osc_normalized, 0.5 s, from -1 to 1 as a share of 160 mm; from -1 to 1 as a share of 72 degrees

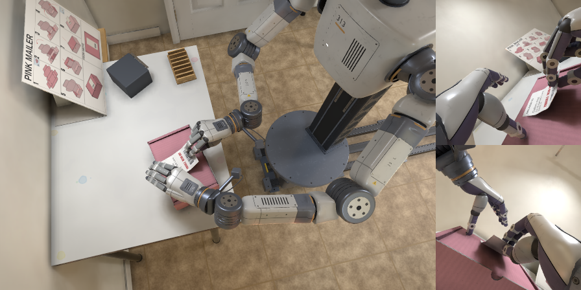R 633 -5 916, 83 0 -56, 56 0 83, 0, tips 15 43 123, 23 53 125, 5 53 125, -10 43 56, -22 41 51. L 726 35 925, 32 -55 -77, -39 66 -64, 96, tips 15 12 123, 21 -105 124, 4 -107 126, -13 -107 122, -28 -105 102. Camera 717 344 1761, -18 -36 -92, -87 49 -2

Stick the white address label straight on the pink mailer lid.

[-0.027, 0.007, -0.101, 0.003, 0.075, -0.090, 1.00, 0.000, 0.000, 0.000, 0.000, 0.000, 0.000, 0.000, 0.000, 0.000, 0.000, 0.000, 0.000, 0.000, 0.000, 0.000, 0.000, -0.001, 0.000, 0.000, 0.000, 0.000, -1.00, 0.000, 0.000, 0.000, 0.000, 0.000, 0.000, 0.000, 0.000, 0.000, 0.000, 0.000, 0.000, 0.000, 0.000, 0.000]
